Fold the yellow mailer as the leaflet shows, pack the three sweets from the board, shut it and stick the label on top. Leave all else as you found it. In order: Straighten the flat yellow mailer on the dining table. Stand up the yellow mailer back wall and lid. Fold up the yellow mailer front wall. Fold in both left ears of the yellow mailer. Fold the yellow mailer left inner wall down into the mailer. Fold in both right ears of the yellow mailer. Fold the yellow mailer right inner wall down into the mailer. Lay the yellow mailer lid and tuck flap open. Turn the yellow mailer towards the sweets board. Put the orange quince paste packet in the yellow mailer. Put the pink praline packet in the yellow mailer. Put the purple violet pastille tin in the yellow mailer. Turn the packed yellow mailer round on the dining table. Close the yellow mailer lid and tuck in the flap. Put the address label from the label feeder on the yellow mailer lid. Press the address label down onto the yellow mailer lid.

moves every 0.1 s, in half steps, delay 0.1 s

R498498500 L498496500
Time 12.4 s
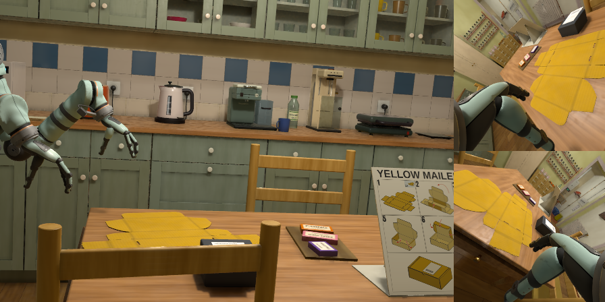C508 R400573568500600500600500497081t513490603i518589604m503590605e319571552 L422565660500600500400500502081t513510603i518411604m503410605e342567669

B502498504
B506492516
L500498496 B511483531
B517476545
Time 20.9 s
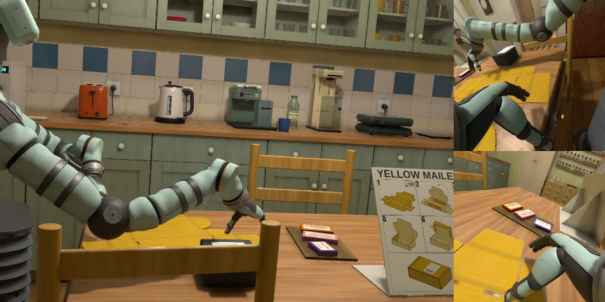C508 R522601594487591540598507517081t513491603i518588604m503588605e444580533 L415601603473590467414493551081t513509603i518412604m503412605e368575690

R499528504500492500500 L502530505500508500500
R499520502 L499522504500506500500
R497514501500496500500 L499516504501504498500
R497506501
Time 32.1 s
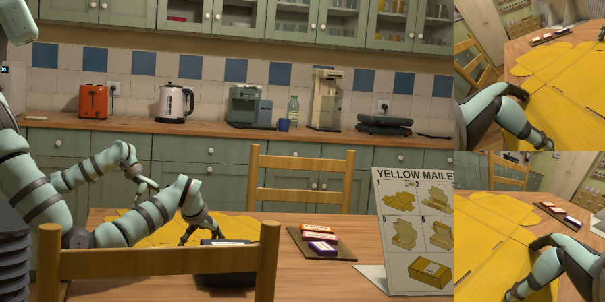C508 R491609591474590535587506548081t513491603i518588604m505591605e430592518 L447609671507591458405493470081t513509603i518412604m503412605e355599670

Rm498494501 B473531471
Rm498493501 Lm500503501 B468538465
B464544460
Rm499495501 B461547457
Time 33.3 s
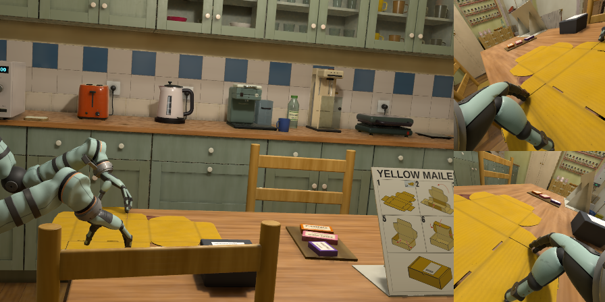C508 R435609577486591540598506519081t513491603i518588604m502586606e356592525 L417609667494590457400493501081t513509603i518412604m504412605e331599692

hold
L500498498
Rm499502499
Rm499503499 Lm499499500
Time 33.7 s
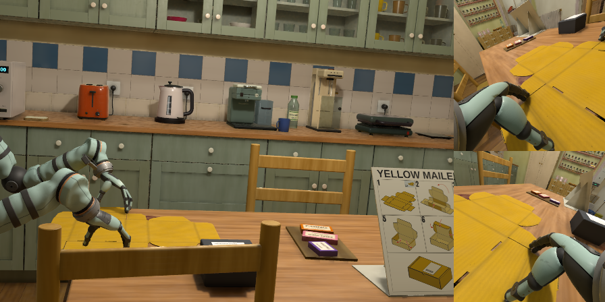C508 R435609576486590541598506519081t513491603i518588604m504585606e354592525 L418609666493590458400493501081t513509603i518412604m504413605e331599693

Rm499503499
Rm499503500
Rm499503500
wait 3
Rm499502500 Lm499500501
hold
hold
R494498502 L496498502
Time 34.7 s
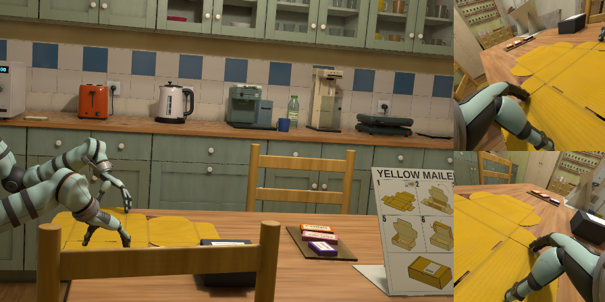C508 R435609576486590541598506519081t513491603i518588604m504588605e354592525 L418609666494590458400493501081t513509603i518412604m504412606e331599693

R490498504 L492498502m499500500
R488498504 L488498502
R486498502m499498501 L484498502
R486498500 L486498500m499502500
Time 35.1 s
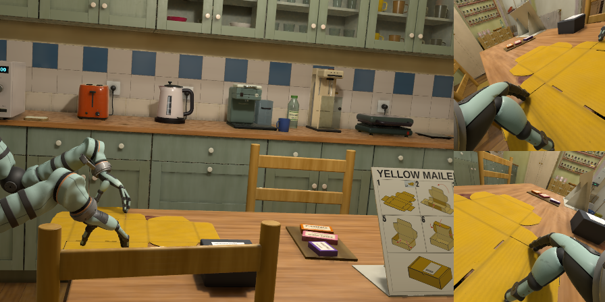C508 R433609576487590541598506518081t513491603i518588604m503592605e353593524 L416609667494590458400493501081t513509603i518412604m503410605e329599693

R490498500m499496501 L490498498
Rm500495501 Lm500503500
L498498500
R506494498m500495501 L504492506
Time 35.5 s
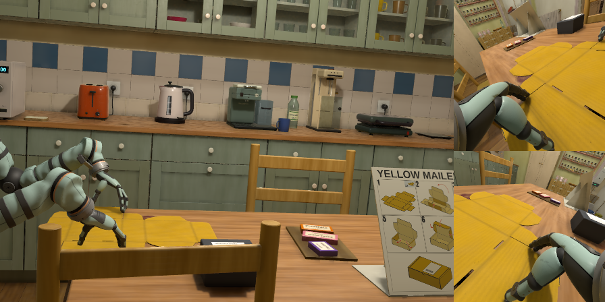C508 R432609576487590541598506519081t513491603i518588604m503590605e352593524 L414609666494590458400493501081t513509603i518412604m503411605e328600694

R512486496m500495501 L510484510
R514476496m500498500 L512478508m500499500
R510468498m500501499 L508470506m500499500
R506458500 L506458504
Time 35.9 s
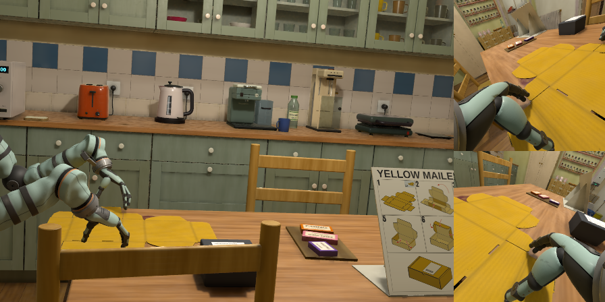C508 R434606576486590541598507519081t513491603i518588604m503586606e354591524 L417606668493590458400493501081t513509603i518412604m503413605e330598695

R506452500 L506452502
R502466500 L504466500
R500484502 L500484500
hold
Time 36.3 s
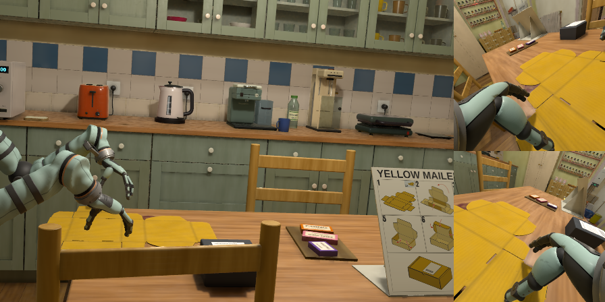C508 R436598576486590541598507518081t513491603i518588604m503587605e358588523 L418599668493590458400493501081t513509603i518412604m503412605e335595697

hold
hold
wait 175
R496496502498498498500 L504496502498498498500t500498501i500501501m500502500
R486496512494488492500 L536498511492490494500i500503501
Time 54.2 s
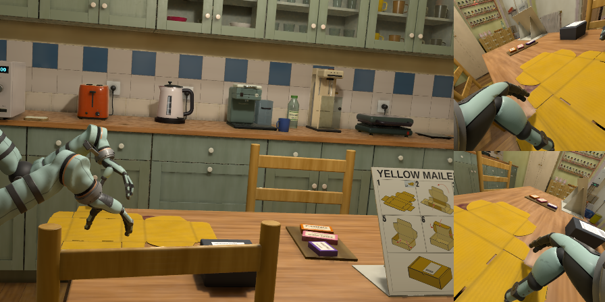C508 R436598576486590540598507519081t513491603i518588604m503587605e358587523 L418598669494590458400493501081t513509603i518412604m503412605e335595697

R473496521490476486500t500501500 L567500522484482490500t500495501i500505501m500502500e529492475
R467496525489472482500t500500501m500501500 L581500528480478485500t500495501
R467494527490470482500 L583502528480476485500t500487502i500507501m500503500
R467494527490470482500 L583502530480474485500t500497500i500503500m500505500
